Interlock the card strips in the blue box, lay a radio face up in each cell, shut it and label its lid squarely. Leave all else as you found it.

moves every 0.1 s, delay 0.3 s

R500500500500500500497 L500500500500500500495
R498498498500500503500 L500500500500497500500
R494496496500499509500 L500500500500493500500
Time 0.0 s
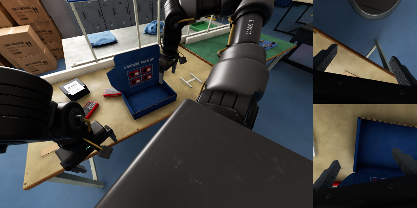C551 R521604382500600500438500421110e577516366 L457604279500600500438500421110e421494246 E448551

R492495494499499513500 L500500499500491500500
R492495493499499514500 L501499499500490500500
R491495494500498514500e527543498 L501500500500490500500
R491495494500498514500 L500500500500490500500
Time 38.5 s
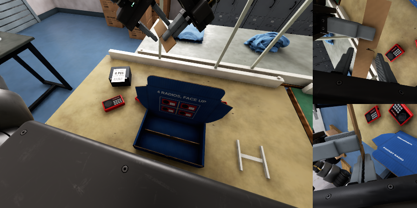C557 R511546339431571483569571516002e600502293 L510546350569571516431571483053e401505327 E517556

L479478494
R500499487501502498500 L470475495499496502500
R500499463501505493500e514484481 L470485500497488507500
R502498446501507489500 L476499505494480511508
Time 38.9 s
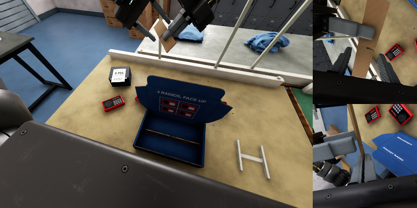C557 R511546339431571483569571516002e600502293 L508544349569571516431570483054e400505326 E517556

R505497439501508487500 L482510508493474514500
R505498439500508487500 L481516510492471515511e525473494
R504499441500507487500 L477519511492470515500e528474495
R502500441500507487500 L470520510490470514500e523477493
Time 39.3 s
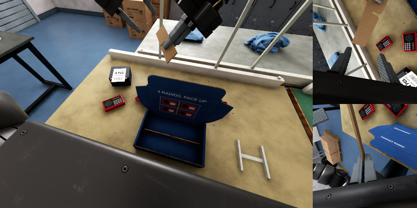C556 R512546320440579491579561511002e607494284 L496540351553581526430559461062e399497320 E517556

R502502441500508486500 L463521508488471511500e515480488
R503510442500510484500 L456523506486471510504e507486489
R504520445501511482500 L453526504486471509500e504491493
R505533455500510483500 L455533505486471508500e502499501
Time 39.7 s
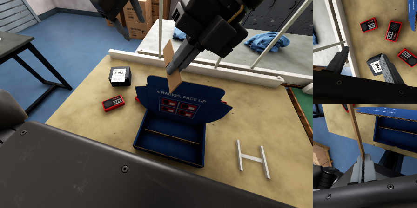C557 R513546295455589498589545501002e606484272 L483548355524592529445538426065e407488316 E517556

R505545469498508486500 L460541507485472505500e498511511
R505554483497507489500 L466550509485473503500
R504559497498506491500e463509528 L472555511485474503500
R503559507498505493500e462517534 L480544508489480502500
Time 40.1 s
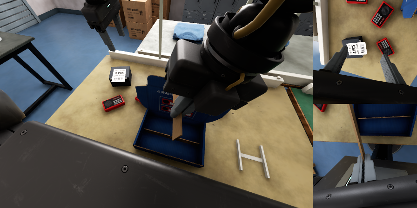C556 R515559276477597503597523488002e595476269 L465562357505599515478515404069e408488317 E517556

R504558512499504494500e464524537 L491521503495491501500
R505557513499504494500e465530538 L499504499499498500500
R504557513499504494500e465535536
R504558515499504494500e466539534
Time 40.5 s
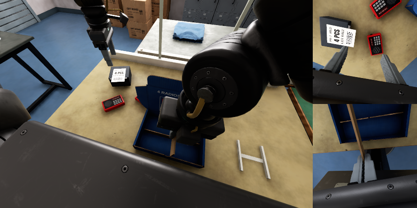C557 R517581276488599501597512480002e583479278 L457579360500600499506499400069e407497323 E517556

R503558517500504494500
R502545513500503495500 L499500501
R502522506 L500499500
hold
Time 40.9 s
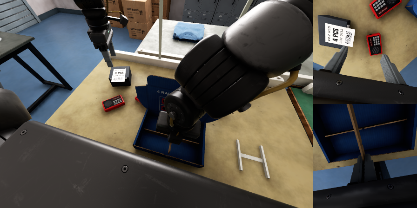C557 R518609283498600500596502474002e565499297 L457579360500600499506499400069e407497325 E517556

hold
hold
hold
hold
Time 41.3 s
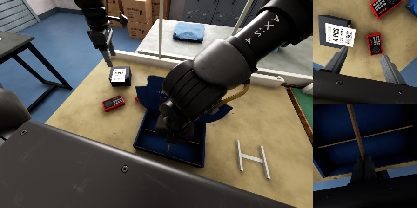C556 R519614285500600500596500473002e562503300 L456579360500600499506499400069e407497325 E517556

R499500501 L500500500
L500500500
hold
hold
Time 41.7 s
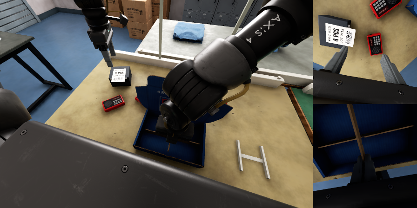C557 R519614285500600500596500473002e563503300 L457579360500600499506499400069e407497325 E517556

R501509499
R503519499500501500500
R503524500
R501523500
R500518500
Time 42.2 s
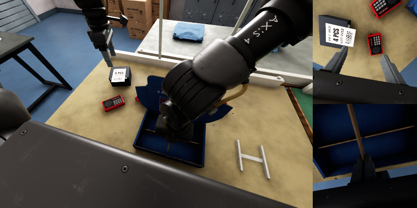C557 R519616285500600500596500473002e562505301 L456579360500600499506499400069e407498325 E517556

R500513500
R500510500
R500510500e499514505
R500511500e501518507
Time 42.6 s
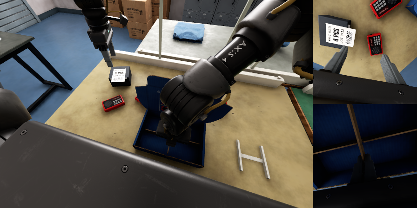C557 R519625285500600500596500472002e560514305 L456579360500600499506499400069e407497325 E517556

R500512499e503520508
R500513499e501520507
R500512498e501520506
R500510497e501518505
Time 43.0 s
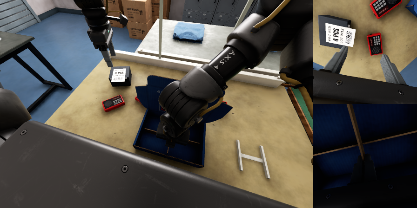C557 R519629285500600500596500472002e560519307 L456579360500600499506499400069e407497325 E517556

R499509497e501517505
Re501511503
hold
R500501499
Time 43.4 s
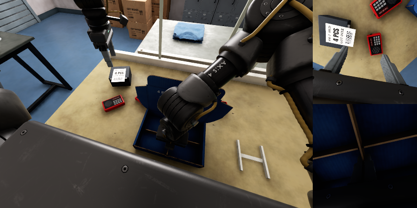C557 R519634285500600500596500472002e560526310 L456579360500600499506499400069e407497325 E517556

L500499500
R500501499500500500513
hold
hold
hold
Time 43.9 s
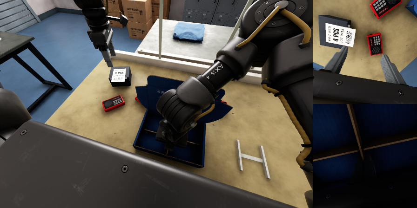C557 R519635284500600500596500472002e560529311 L456579360500600499506499400069e407497325 E517556

R500498500
R500490500
R501480500
R501472500
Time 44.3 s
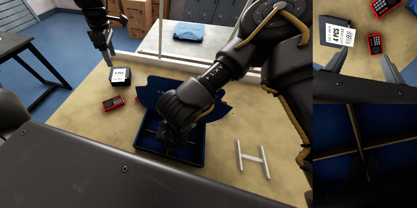C557 R519635284500600500596500472015e560529311 L456579360500600499506499400069e407497325 E517556

R500467499500500500505
R500462500
R500462500
R500476500e508477490
